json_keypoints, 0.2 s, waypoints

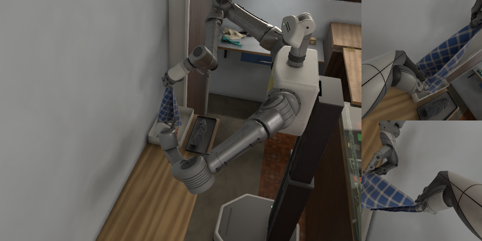R 603 -13 457, 51 -32 -80, 54 84 0, 0, tips 17 42 136, 24 53 135, 8 52 136, -12 51 131. L 553 75 286, -29 -82 -49, -96 25 15, 0, tips 17 -43 136, 26 -54 136, 8 -54 137, -11 -51 131. Base. Camera 178 1222 1371, 21 -72 -66, -96 -29 1
{"right": {"points": [541.2, 25.5, 552.7, 597.2, -21.5, 457.1, 608.0, -4.6, 457.1], "thumb": [16.9, 41.5, 136.2], "index": [24.4, 52.8, 135.2], "middle": [7.8, 52.4, 135.8], "ring": [-11.6, 51.0, 131.2]}, "left": {"points": [587.7, 173.4, 345.3, 543.0, 77.7, 287.5, 562.2, 72.7, 284.5], "thumb": [17.1, -42.6, 135.6], "index": [26.1, -54.1, 135.7], "middle": [8.1, -54.0, 136.8], "ring": [-11.5, -51.3, 131.4]}, "base": [0.0, 0.0, 0.000]}

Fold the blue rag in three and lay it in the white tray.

{"right": {"points": [574.9, -7.9, 549.5, 606.3, -51.0, 441.6, 620.2, -36.7, 441.8], "thumb": [20.8, 75.0, 122.1], "index": [21.0, 38.4, 128.7], "middle": [5.9, 43.4, 130.9]}, "left": {"points": [576.8, 165.8, 381.0, 542.8, 82.9, 300.5, 562.4, 79.9, 297.9], "thumb": [20.9, -73.2, 121.9], "index": [20.4, -36.7, 127.9], "middle": [6.0, -43.5, 131.2], "ring": [-11.5, -52.5, 131.3]}}
